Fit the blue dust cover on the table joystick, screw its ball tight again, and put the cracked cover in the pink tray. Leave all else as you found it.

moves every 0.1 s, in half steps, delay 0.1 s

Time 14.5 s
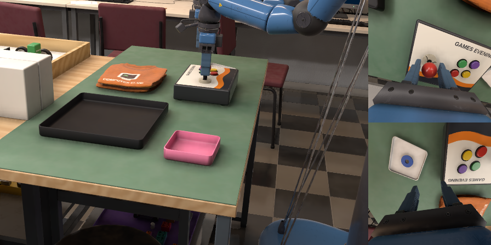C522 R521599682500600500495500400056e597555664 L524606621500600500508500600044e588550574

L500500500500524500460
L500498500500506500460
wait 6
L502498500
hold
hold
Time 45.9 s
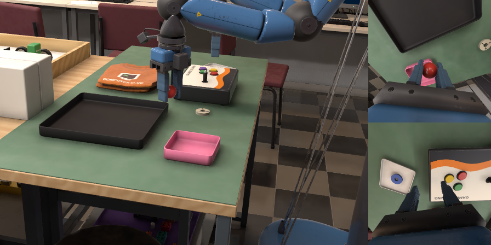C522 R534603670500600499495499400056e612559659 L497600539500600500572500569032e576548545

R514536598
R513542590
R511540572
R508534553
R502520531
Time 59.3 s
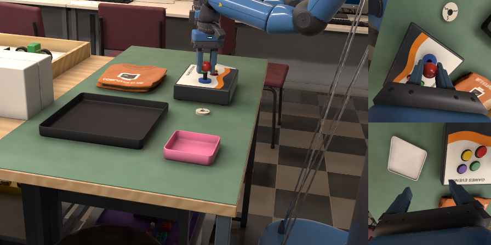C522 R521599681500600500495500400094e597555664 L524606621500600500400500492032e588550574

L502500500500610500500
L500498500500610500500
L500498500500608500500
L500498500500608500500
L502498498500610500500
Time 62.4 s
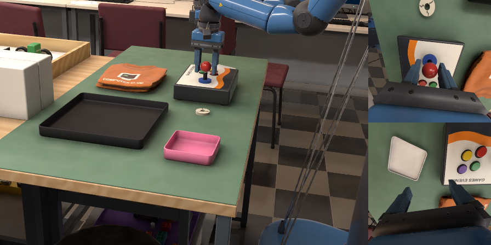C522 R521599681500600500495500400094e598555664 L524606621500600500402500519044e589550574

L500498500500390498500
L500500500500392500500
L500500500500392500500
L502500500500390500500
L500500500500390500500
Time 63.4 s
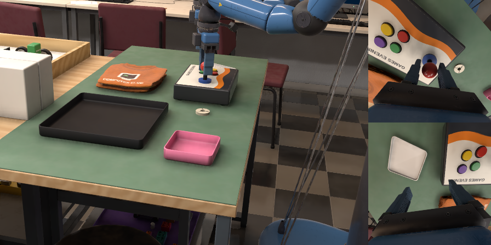C522 R521599681500600500495500400094e598555664 L524606621500600500532500405044e588550574

L502498500500392500500
L500500500500390500500
L500500500500390500500
L500500500500390500500
L500498500500392500500
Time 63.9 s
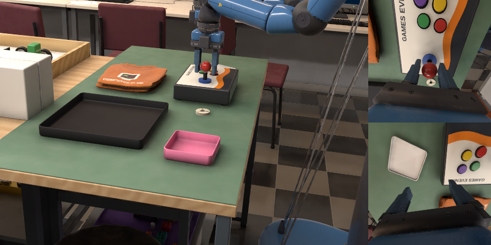C522 R521599681500600500495500400094e598555664 L524606621500600500598500481044e588550574

L500498500500394500500
L500500500500410502500
L500500500500432502460
L502500500500460500460
L502500498500484500460
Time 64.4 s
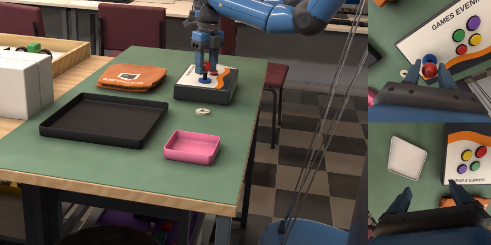C522 R521599681500600500495500400094e598555664 L524606621500600500577500564044e588550574

L500500498500496500500
L500498500500498500465
hold
hold
hold
hold
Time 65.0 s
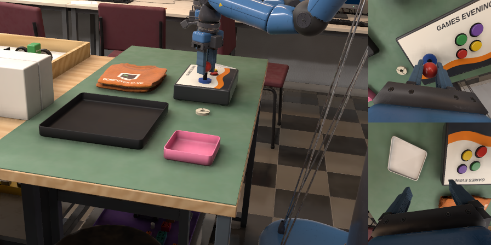C522 R521599682500600500495500400094e598555664 L524606621500600500572500570033e588550574

L500498500500546500500
L500498500500592500500
L500498500500608500500
L500498500500610500500
L500498500502610500500
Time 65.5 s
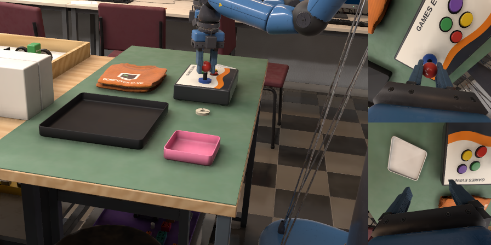C522 R521599681500600500495500400094e597555664 L524606621500600499599500511033e588550574

L500498500502608500500
L500498500500608500500
L500498500500610500500
L502498500500610500500
L502498500500608500500
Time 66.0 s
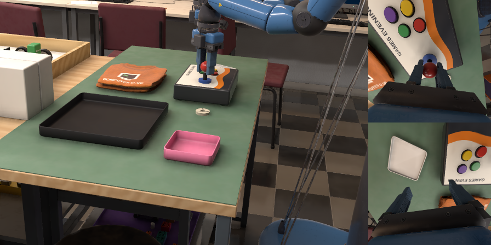C522 R521599681500600500495500400094e597555664 L524606621500600500560500420033e588550574

L502498500500608500500
L502498500500610500500
L502498500500610500500
L502498500500610500500
L502498500500610500500
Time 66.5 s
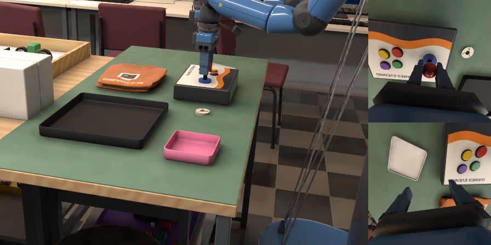C522 R521599681500600500495500400094e598555664 L524606621500600500461500408033e588550574

L500498500500610500500
L500498500500608500500
L502498500500608500500
L502498500500610500500
L502498500500610500500
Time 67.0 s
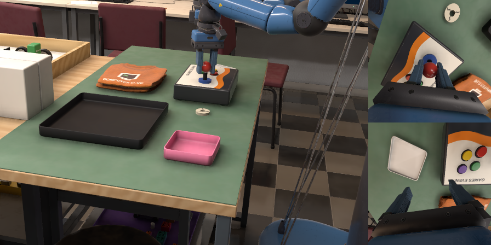C522 R521599682500600500495500400094e598555664 L524606621500600500401500488033e588550574

L500498498500608500500
L500498498500600500511
L500498500500562500500
L502498500500522500500
hold
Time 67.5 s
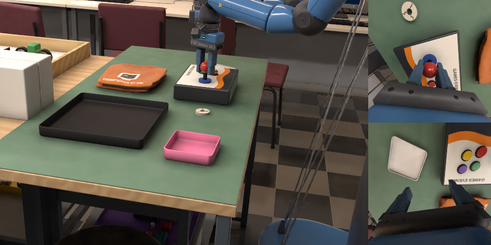C522 R521599682500600500495500400094e598555664 L524606621500600500422500562033e588550574

hold
hold
L500500500500492500500
L500500500500456500500
L500498500500416500500
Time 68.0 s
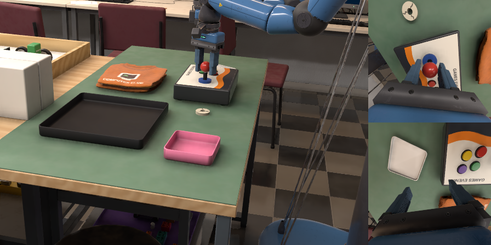C522 R521599682500600500495500400094e597555664 L524606621500600500418500557044e588550574

L500498498500398500500
L500500498500392500500
L500500500500390500500
L500500500500390498500
L500500500500392498500
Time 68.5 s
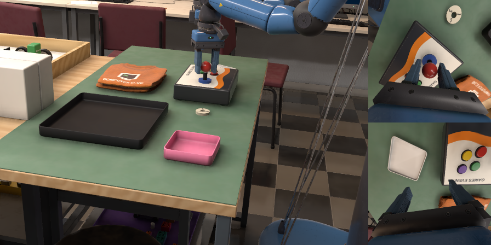C522 R521599681500600500495500400094e598555664 L524606621500600500407500463044e589551574

L500500500500392500500
L500498500500390500500
L502498500500390500500
L502498500500390500500
L500500500500392500500
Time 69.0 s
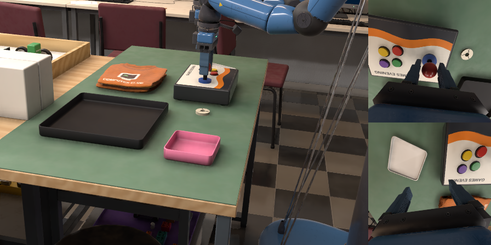C522 R521599681500600500495500400094e598555664 L524606621500600500486500401044e588550574

L500500500500392500500
L500500500500390500500
L500500500500390500500
L500500500502392500500
L500498500502392500500
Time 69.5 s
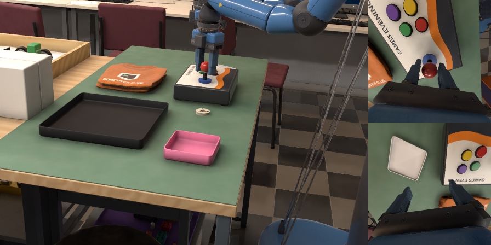C522 R521599682500600500495500400094e598555664 L524606621500600500578500438044e588550574

L500498498500390500500
L500500500500390500500
L502500500500392500500
L502500500500394500500
L500500500500402500460
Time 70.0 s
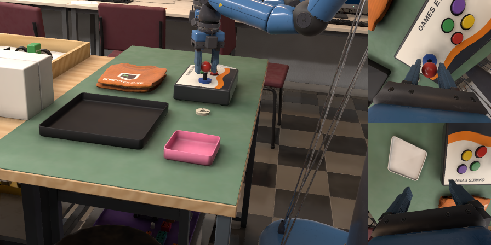C522 R521599681500600500495500400094e598555664 L524606621500600500593500536044e588550574

L500500500500436500460
L500498500500474500460
L500498500500494500465
hold
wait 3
L500498500500546500500
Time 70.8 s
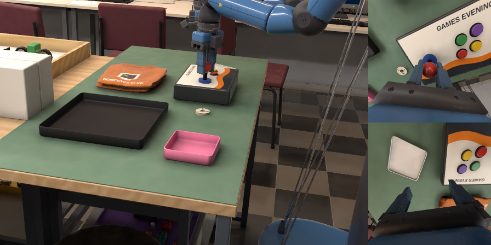C522 R521599681500600500495500400094e598555664 L524606621500600500572500569032e588550574

L500498500500592500500
L500498500500606500500
L500498500500608500500
L502498500500610500500
L502498500500610500500
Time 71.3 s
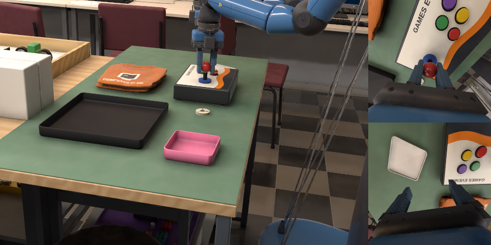C522 R521599682500600500495500400094e598555664 L524606621500600500600500501032e588550574

L500498500500610500500
L500498500500608500500
L500498498500608500500
L502498498500610500500
L500498500500610500500
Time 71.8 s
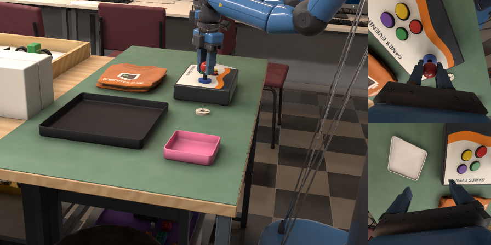C522 R521599682500600500495500400094e598555664 L524606621500600500551500414032e588550574

L500498500500608500500
L500498500500608500500
L502498500500610500500
L502498500500610500500
L500498500500610500500
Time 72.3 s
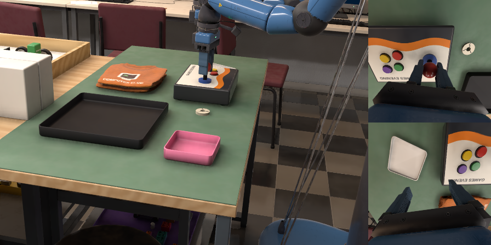C522 R521599681500600500495500400094e598555664 L524606621500600500451500413032e588550574

L500498500500610500500
L502498498500608502500
L502498498500608502500
L500498500500610500500
L500498500500610500500
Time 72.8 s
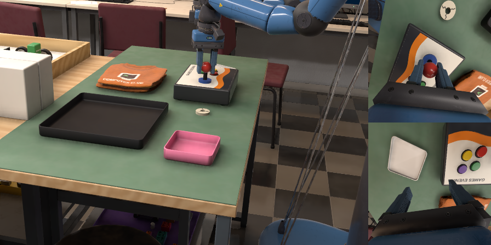C522 R521599682500600500495500400094e598555664 L524606621500600500400500498032e589551574

L500498500500600500512
L500498500500562500500
L500498500500522502500
hold
L502498498500500500500
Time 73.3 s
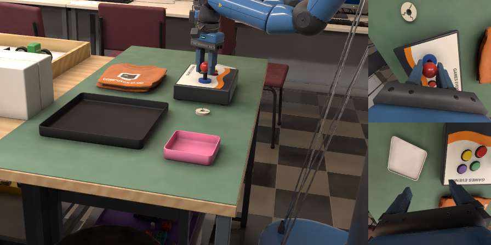C522 R521599681500600500495500400094e597555664 L523606621500600500422500563042e588550574

hold
L500500500500492500500
L500500500500456500500
L500500500500416500500
L502500500500396500500
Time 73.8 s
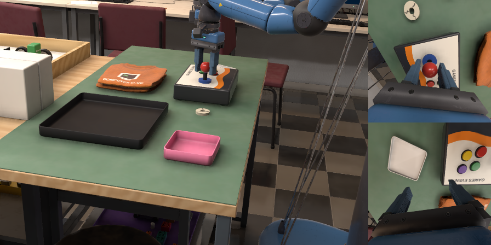C522 R521599681500600500495500400094e597555664 L524606621500600500414500551044e588550574

L502500500500392500500
L500500500500390500500
L500498500500390498500
L500498500500392498500
L500500500500392500500
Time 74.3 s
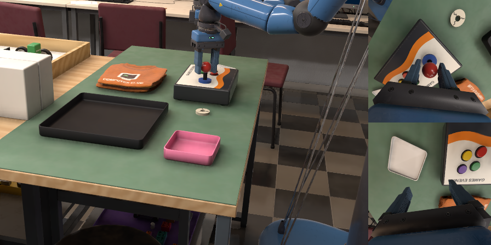C522 R521599681500600500495500400094e598555664 L524606621500600500412500453044e588550574

L500500500500390500500
L500500500500392500500
L500498500500392500500
L500498500500390500500
L500500500500390500500
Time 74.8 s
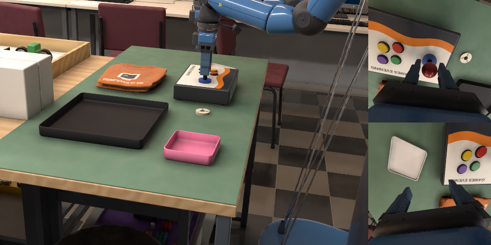C522 R521599681500600500495500400094e598555664 L524606621500600500496500400044e588550574

L502500500500390500500
L502500500500392500500
L500500498500392500500
L500500498500390500500
L500498500500390500500
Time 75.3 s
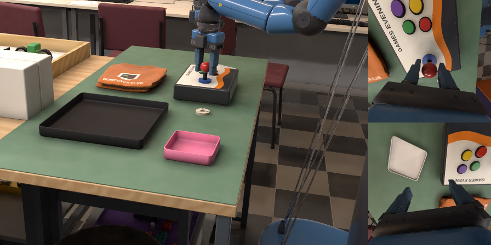C522 R521599682500600500495500400094e598555664 L524606621500600500584500446044e588550574

L500498500500392500500
L500500500500392500500
L500500500500392500500
L502500500500402500460
L500498500500436500460
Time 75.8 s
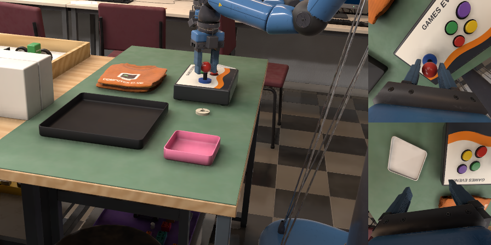C522 R521599681500600500495500400094e598555664 L524606621500600500589500546044e588550574

L500500500500474500460
L500500500500494502500
L502500500500498502460
L500498500500500500500
hold
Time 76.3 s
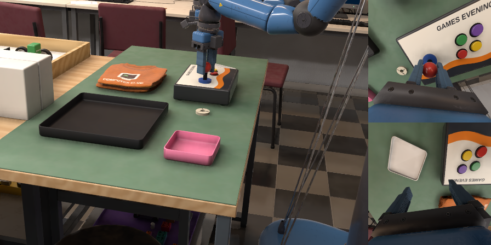C522 R521599681500600500495500400094e598555664 L524606621500600500572500570033e589550574

hold
hold
L500498500500546500500
L500498500500592500500
L502498500500608500500
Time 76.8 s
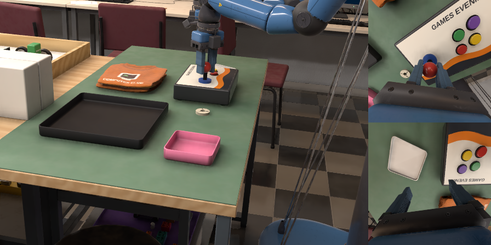C522 R521599682500600500495500400094e598555664 L524606621500600500586500550033e588550574

L502498500500608500500
L500498500500608500500
L500498500500610500500
L502498500500610500500
L502498500500610500500
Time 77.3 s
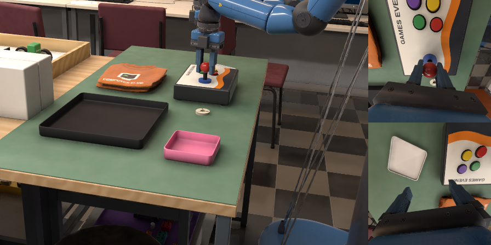C522 R521599681500600500495500400094e598555664 L524606621500600500587500451033e588550574

L500498500500608500500
L500498500500608500500
L500498498500610500500
L500498498500610500500
L500498500500610500500
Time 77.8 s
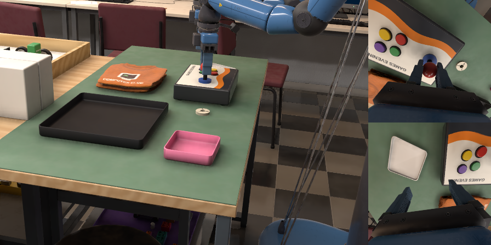C522 R521599682500600500495500400094e598555664 L524606621500600500501500400033e588550574

L502498500500610500500
L502498500500608500500
L502498500500608500500
L500498500500610500500
L500498500500610502500
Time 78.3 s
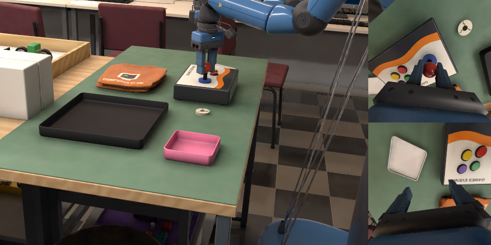C522 R521599681500600500495500400094e597555664 L524606621500600500414500449033e588550574

L500498500500610502500
L500498500500610500500
L500498500500608500500
L500498500500600500511
L500498500500562502500
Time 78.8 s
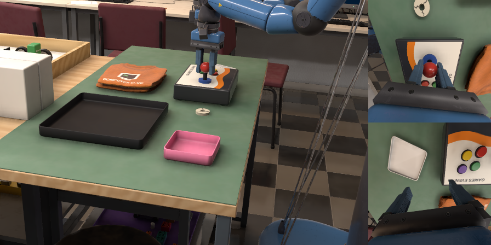C522 R521599681500600500495500400094e598555664 L524606621500600500412500548033e588550574

L502498500500522502500
hold
hold
L500500498
L500500498500492500500
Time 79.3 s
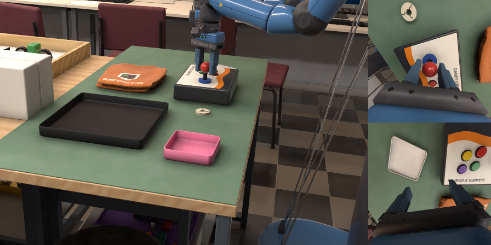C522 R521599681500600500495500400094e598555664 L524606621500600500422500563044e588550574

L500500500500456500500
L500500500500416500500
L500498500500396500500
L500498500500392500500
L500500500502392500500
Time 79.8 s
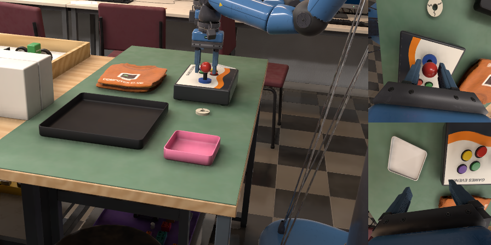C522 R521599681500600500495500400094e598555664 L524606621500600500400500504044e588550574

L500500500502390500500
L500500498500390498500
L502498500500392498500
L502498500500392500500
L500500500500390500500
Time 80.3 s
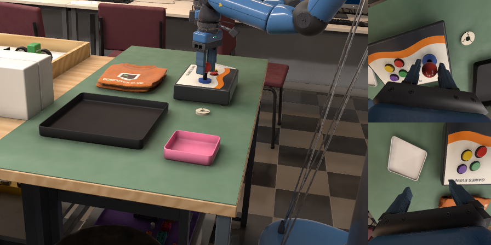C522 R521599681500600500495500400094e598555664 L524606621500600500446500416044e588550574

L500500500500390500500
L500500500500392500500
L500500500500392500500
L500500500500390500500
L500498500500390500500
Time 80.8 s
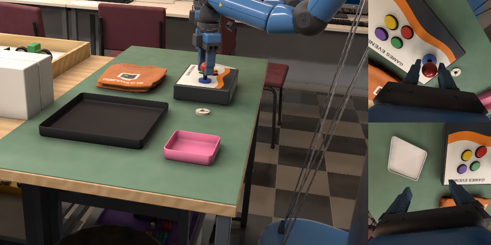C522 R521599681500600500495500400094e598555664 L524606621500600500546500411044e588550574

L500498500500392500500
L500500500502392500500
L502500500502390500500
L502500498500390500500
L500498500500392500500
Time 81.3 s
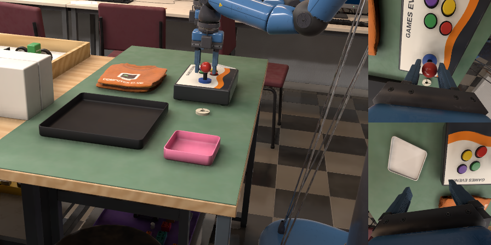C522 R521599682500600500495500400094e598555664 L524606621500600500600500496044e588550574

L500500500500394500500
L500500500500402500460
L500500500500436500460
L500498500500474500460
L500498500500492500500
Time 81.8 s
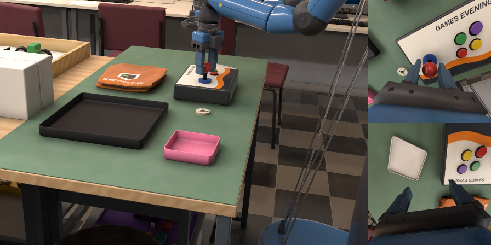C522 R521599682500600500495500400094e598555664 L524606621500600500573500569044e588550574

hold
L502500500500500500466
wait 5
L502502500
hold
hold
L502502500500528498500
